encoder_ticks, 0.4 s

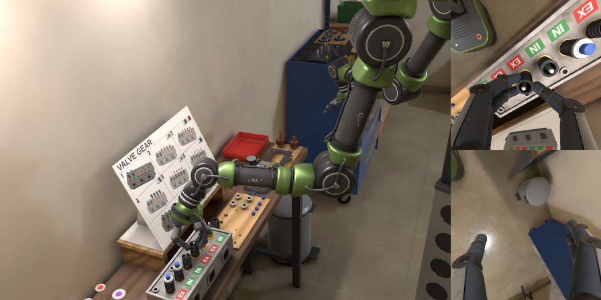R joints 20 21 71 -13 -113 -19, 559 -413 959, 27 -10 -96, 96 -1 27, 126, tips 0 -75 146, 12 74 147, -12 74 147. L joints 41 7 91 -18 -65 -151, 426 564 976, -3 -3 -100, 37 93 -4, 18, tips 0 18 144, 12 -17 146, -12 -17 146. Torso joints 813. Base. Camera -413 1164 1867, 64 -58 -50, -70 -71 -8
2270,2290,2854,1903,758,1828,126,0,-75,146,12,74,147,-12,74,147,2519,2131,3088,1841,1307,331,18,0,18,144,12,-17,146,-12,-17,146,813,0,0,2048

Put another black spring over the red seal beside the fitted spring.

2270,2290,2854,1903,758,1828,126,0,-75,146,12,74,147,-12,74,147,2511,2126,3077,1821,1325,345,3,0,7,141,12,-7,142,-12,-8,143,813,0,0,2048
